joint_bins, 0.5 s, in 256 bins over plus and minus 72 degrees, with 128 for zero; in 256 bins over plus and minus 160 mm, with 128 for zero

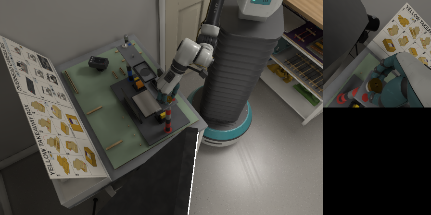R joints 43 4 87 -16 -98 28, 590 -316 1109, 1 1 -100, 80 -59 0, 24, tips 14 28 124, 24 66 125, 6 67 125, -10 43 56, -22 42 51. Torso joints 447. Base. Camera 1141 -214 1948, -51 -12 -85, -22 97 -1

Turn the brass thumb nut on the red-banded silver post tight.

136 122 108 103 120 166 27 127 119 131 129 131 129 128 132 130 128 128 128 128 128 128 128 128 128 128
